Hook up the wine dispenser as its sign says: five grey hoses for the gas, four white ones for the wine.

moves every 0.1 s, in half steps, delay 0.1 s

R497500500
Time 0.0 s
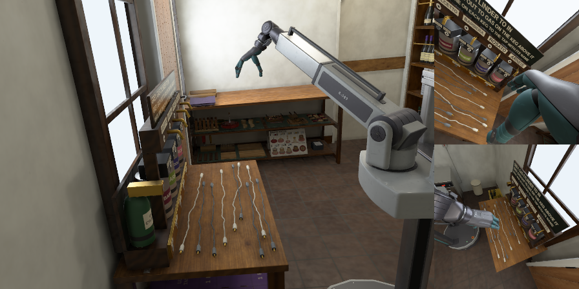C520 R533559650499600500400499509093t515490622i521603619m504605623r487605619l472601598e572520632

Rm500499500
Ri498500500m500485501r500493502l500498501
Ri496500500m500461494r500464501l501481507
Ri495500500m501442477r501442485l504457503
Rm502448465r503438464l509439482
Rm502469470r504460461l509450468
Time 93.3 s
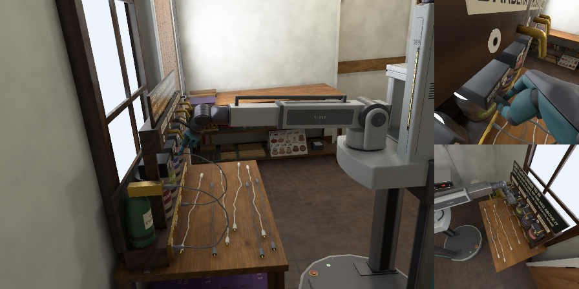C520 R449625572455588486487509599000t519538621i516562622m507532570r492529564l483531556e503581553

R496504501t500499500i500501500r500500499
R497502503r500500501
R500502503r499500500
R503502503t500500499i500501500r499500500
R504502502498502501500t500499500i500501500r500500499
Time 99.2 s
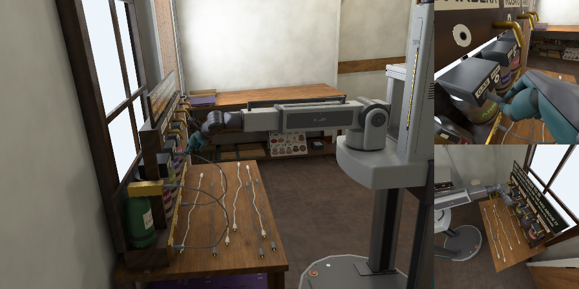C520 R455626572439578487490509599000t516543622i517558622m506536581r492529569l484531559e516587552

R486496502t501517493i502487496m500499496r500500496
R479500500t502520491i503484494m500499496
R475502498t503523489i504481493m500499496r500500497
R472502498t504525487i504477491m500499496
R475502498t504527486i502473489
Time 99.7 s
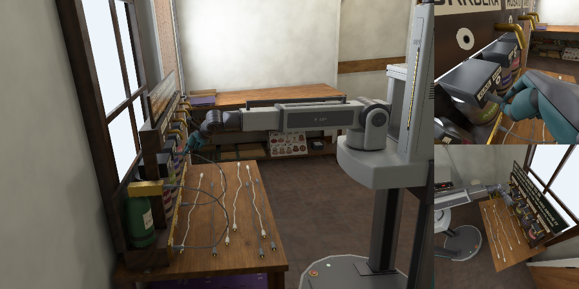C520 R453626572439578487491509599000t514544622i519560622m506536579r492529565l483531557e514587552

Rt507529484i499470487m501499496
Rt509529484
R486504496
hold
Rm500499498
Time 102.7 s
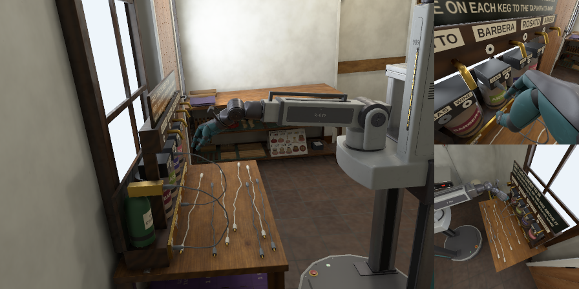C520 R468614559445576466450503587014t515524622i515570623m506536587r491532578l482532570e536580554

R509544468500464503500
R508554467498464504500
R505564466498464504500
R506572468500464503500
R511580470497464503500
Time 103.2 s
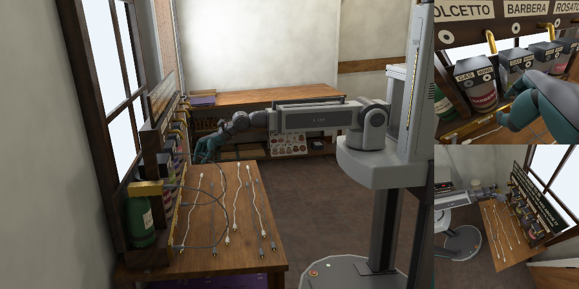C520 R471627548456575450424500565014t515524622i515570623m506536587r491532578l482532570e541592558

R519586470497464503500
R527590471497464503500
R533590471496464501500
R537588470497466500500
R539590469497466500500t500501500
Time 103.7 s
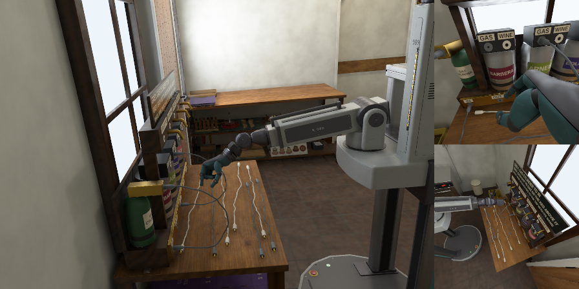C520 R478650539473572436407498536014t515524622i515570623m506536587r491532578l482532570e542611562

R535592470496464501500t500504500i500497500
R527590471496464501500
R523586472497466500500t500504500
R520578474497470500500t500503499i500497499
R517562480498476501500t501512497i501488498m500499497r500499496l500500498
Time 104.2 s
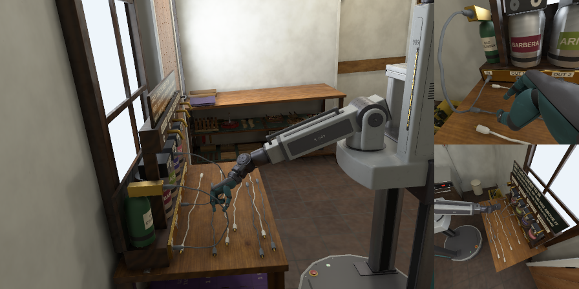C520 R488674530494570429400497505009t515528622i515568623m506536587r491532578l482532570e541633565

R511542485500484500500t500500501i500499500m501500500r500499500l500500501
R505522493499492498500t501507498i501494499m500499499r500499498l501500500
Rt499494502i499507501m500501501r500500501l500501502
Ri499504501
hold
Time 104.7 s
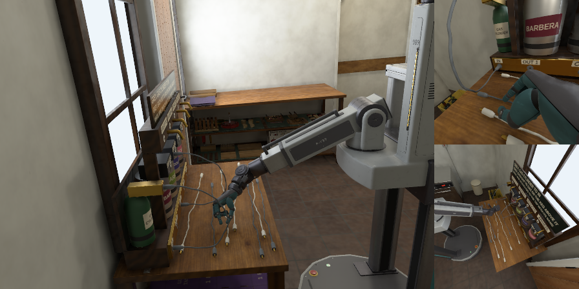C520 R491684526503569428400497492000t516534621i516561622m506536586r491531578l482532569e539642566

R499502498503500500500l500500501
R501512483506498500500
R502524466506498500500
R505538454507498499500
R506546452508498501500
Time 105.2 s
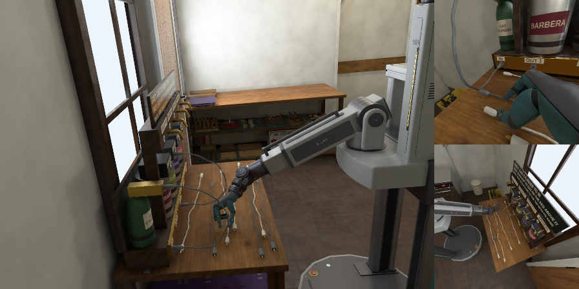C520 R492687522504571430400497491008t515529622i515566623m506537586r491531578l482532570e539643562

R504544468
R501538486
R500522497
hold
hold
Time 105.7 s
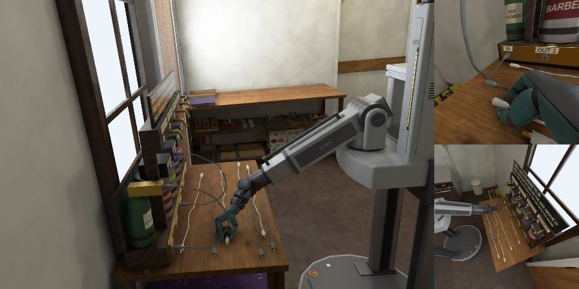C520 R493697515504574433401497490006t519531622i515566623m506537586r491531578l482532570e539650555

R497508497t495500501i500498500
Rt496503500i501495499
R499510498t496504500i501495499
R499512498
Rt495503500i499500500
Rt495503500i499501500
Rt495504500
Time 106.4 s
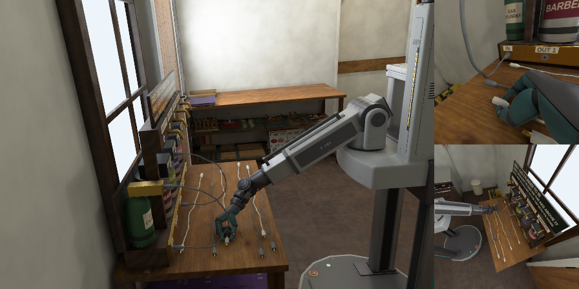C520 R493697515504574432401497490002t520533622i516564622m506537586r491531578l482532570e539650555

Ri499500500
Rt495504500i499501500
Rt495500500i499505501
Rt496507497i500497499m500499499r500499498l501500499
Rt496513494i501490497m500498496r500499496l501499496
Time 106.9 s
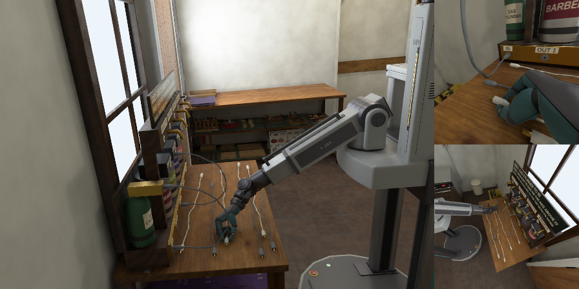C520 R493697515504574432401496490000t520535622i516564622m506537586r491531578l482532570e539651555

Rt497518492i502485496l502499496
Rt498516493m500498496r500499496l502499496
Rm500498496r500499496l502500496
Rm501499496r500499496l501499496
Rm501499496r500499496l501499496
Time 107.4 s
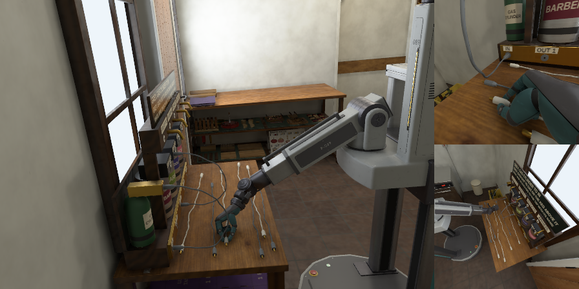C520 R493697515503574432401496490000t519538621i516563622m506534581r492530573l483531564e539651555

R497510497502498499500t499514494m500499496r500499496l501499496
Rm500499496r500499496
R499506498m500499496r500499496l500500498
R500488497m500499496r500499496l500501498
R497466497502502499500m500499496r500500496
R486440505502506499500t500512496i502488497m500500496r500500496l500501499
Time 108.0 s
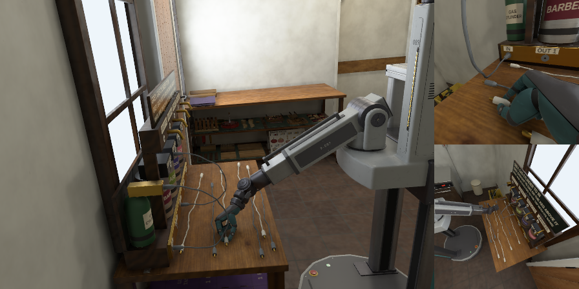C520 R493696515504574433401496490000t519538621i516563622m507532574r492528568l484530559e539650555

R471430512500514497500t500506498i501494498l500500499
R449438518502524496500t500504499i500496499m500500498r500500497
R432450522503532497500m500500499
R426454525503536497500t500506498i500493499r500501498
R425456526503538497500t501508497i501490498r500501498
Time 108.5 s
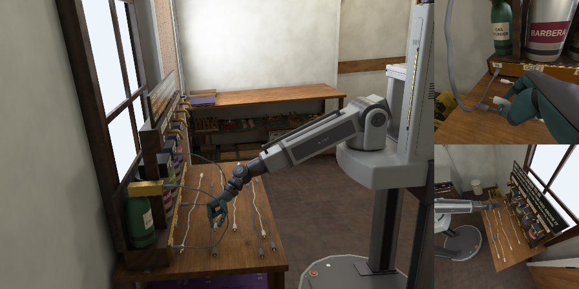C520 R482680518494575435400499507000t518537621i516565622m507532570r492528565l483531556e535635553

R427456526503538497500t501510496i501488497
R432456525503538497500t502512495i502487497
R439456524503538497500t502514494i502486496
R449454526502538499500t502515494i503485496
R460452527500538497500i502484496
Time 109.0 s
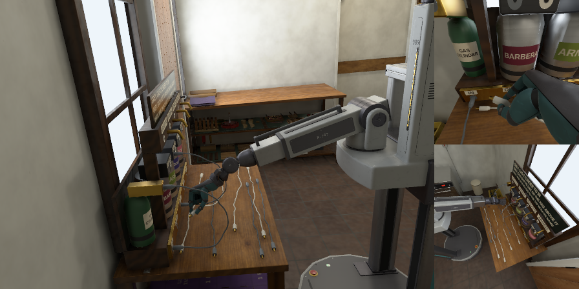C520 R462668525475578442409501541000t519538621i516563622m507532570r492529564l483531556e525623548

R471452525500538497500t501515494
R483450526500538497500
R491448526500538497500t501515494i503483495
R502448527499538498500
R512450526499538498500
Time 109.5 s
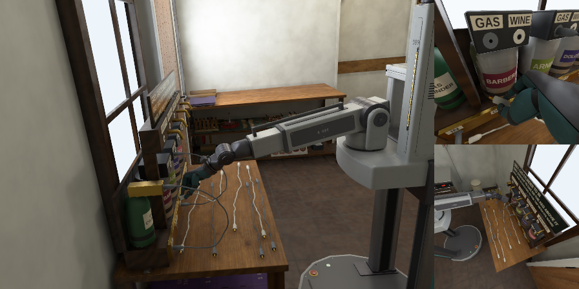C520 R455653532459578454429504570000t519538621i516563622m507532570r492529564l483531556e522611542

R524448527499538498500
R531446526499536498500
R534446526497536497500
R536448527496538498500
R535448525497538500500
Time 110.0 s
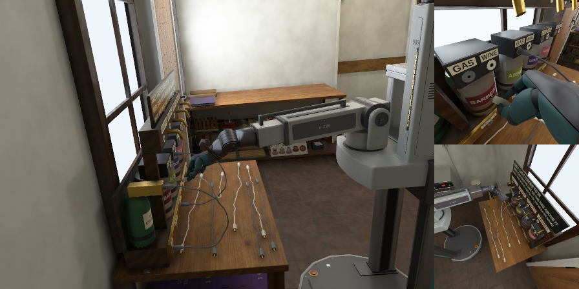C520 R461638539446578469457507590000t519538621i516563622m507532570r492529564l483531556e527597536

R525452523499534498500
R499464520499526498500
R472476514499518498500
R460490506t502513495i502487497
R460498503t501507498i500493499
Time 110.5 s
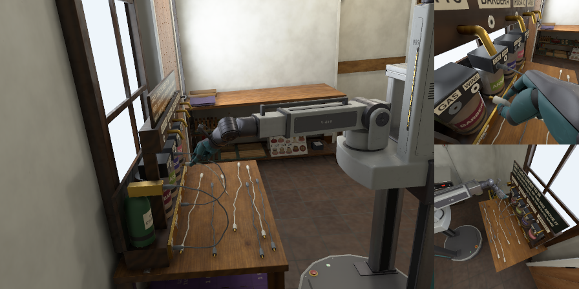C520 R463626545439578483483509598000t519538621i516563622m507532570r492529564l483531556e525588533

R476500503t500505498i500495499
Ri500494499
hold
R498502501t500509498i501492498
R498502501
